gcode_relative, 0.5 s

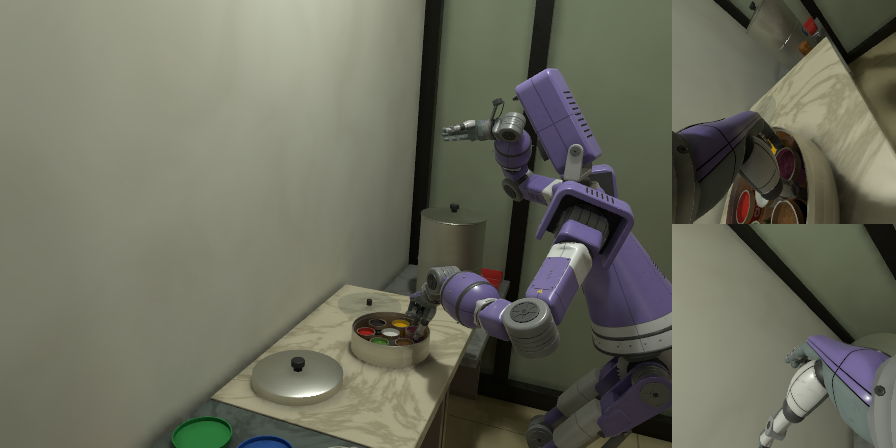R 500 -290 548, 95 25 -17, 23 -97 -12, 96, tips 15 -12 123, 21 106 124, 4 106 125, -13 107 122. L 438 192 57, 28 11 -95, -40 91 -1, 28, tips 14 -16 124, 16 -75 126, 7 -45 63, -11 -43 56. Base. Camera 98 1574 744, 37 -89 -27, -92 -39 3

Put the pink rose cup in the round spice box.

T2 G91 G1 X-0.5 Y-0.5 Z-9.1 A0.0 B0.0 C0.0 S27.4
T2 M100 (thumb) -0.9 19.9 3.1
T2 M100 (index) -1.1 -17.4 3.3
